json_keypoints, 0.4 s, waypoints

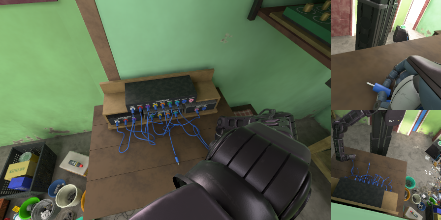R 101 -403 -1, -40 -3 -91, -7 100 0, 2, tips 17 27 90, 16 46 91, 5 37 58, -8 33 52, -17 33 47. Base. Head -41 54. Camera 104 -51 744, 45 -38 -81, -65 -76 0
{"arm": {"points": [149.5, -399.1, 108.7, 101.8, -414.0, -0.9, 100.3, -391.8, -1.0], "thumb": [16.7, 26.5, 90.0], "index": [16.4, 45.9, 91.4], "middle": [5.3, 36.9, 57.7], "ring": [-8.5, 33.4, 52.4], "little": [-17.4, 32.9, 46.7]}, "base": [0.0, 0.0, 0.000], "head": [-0.711, 0.940]}

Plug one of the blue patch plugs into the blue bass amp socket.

{"arm": {"points": [150.9, -398.7, 107.4, 103.1, -412.2, -2.3, 101.7, -392.3, -2.3], "thumb": [16.4, 40.3, 83.4], "index": [17.8, 32.9, 83.3], "middle": [5.3, 36.9, 54.5], "ring": [-8.4, 33.3, 49.5], "little": [-17.4, 33.0, 44.5]}, "base": [0.0, -0.5, 0.000], "head": [-0.710, 0.940]}
